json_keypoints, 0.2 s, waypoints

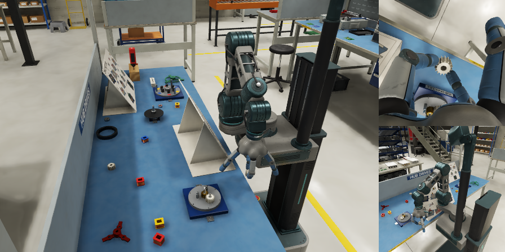R 238 287 933, 1 1 -100, 31 95 1, 27, tips 0 -21 157, 100 0 155, 0 25 157, -104 0 153. Base. Camera 637 1058 1656, -18 -83 -53, -98 21 0
{"arm": {"points": [236.9, 286.0, 1053.2, 230.7, 265.2, 932.9, 245.2, 309.6, 933.6], "thumb": [0.0, -20.7, 157.0], "index": [100.2, 0.0, 154.7], "middle": [0.0, 25.1, 156.9], "ring": [-104.4, 0.0, 153.0]}, "base": [0.0, 0.0, 0.000]}

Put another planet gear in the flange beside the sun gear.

{"arm": {"points": [228.5, 289.5, 1075.9, 232.4, 289.6, 955.0, 241.7, 319.0, 959.3], "thumb": [0.0, -10.1, 152.4], "index": [98.0, 0.0, 155.6], "middle": [0.0, 8.1, 149.4], "ring": [-103.3, 0.0, 153.2]}}
